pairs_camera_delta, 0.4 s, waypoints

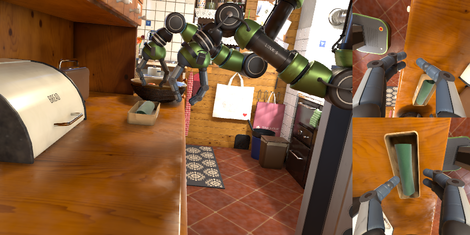R -91 -135 1038, -7 97 24, 100 7 0, 49, tips 0 -33 145, 12 32 146, -12 32 147. L 27 -55 757, -18 96 22, -98 -16 -13, 20, tips 0 19 146, 12 -18 146, -12 -18 147. Base. Camera 253, 9 -97 -23

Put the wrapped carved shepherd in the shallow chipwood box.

R: position x=+3 y=-9 z=-2 rotation rx=+0.0 ry=+0.0 rz=-0.1 grip=-1 thumb thumb_x=+0 thumb_y=+1 thumb_z=+0 index index_x=+0 index_y=+0 index_z=+0 middle middle_x=+0 middle_y=+0 middle_z=+0 | L: position x=+0 y=+0 z=+0 rotation rx=+0.1 ry=+0.1 rz=+0.1 grip=+1 thumb thumb_x=+0 thumb_y=+0 thumb_z=+0 index index_x=+0 index_y=+0 index_z=+0 middle middle_x=+0 middle_y=+0 middle_z=+0 | base forward=+0 left=+1 turn_left=+0.0
